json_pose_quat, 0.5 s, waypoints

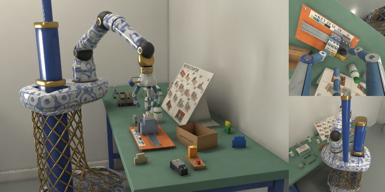R -17 -585 142, -1 -1 -100, 57 82 -1, 60, tips 0 -31 149, 36 21 146, -36 20 147. Base. Camera -998 -1524 516, 70 68 -24, 69 -72 -2
{"arm": {"position": [-0.017, -0.585, 0.142], "rotation": [0.002, -0.296, -0.955, 0.004], "gripper": 0.060, "thumb": [0.000, -0.031, 0.149], "index": [0.036, 0.021, 0.146], "middle": [-0.036, 0.020, 0.147]}, "base": [0.000, 0.000, 0.000]}

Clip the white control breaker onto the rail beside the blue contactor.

{"arm": {"position": [-0.017, -0.585, 0.145], "rotation": [0.001, -0.296, -0.955, 0.001], "gripper": 0.055, "thumb": [0.000, -0.029, 0.147], "index": [0.033, 0.019, 0.147], "middle": [-0.033, 0.019, 0.147]}}
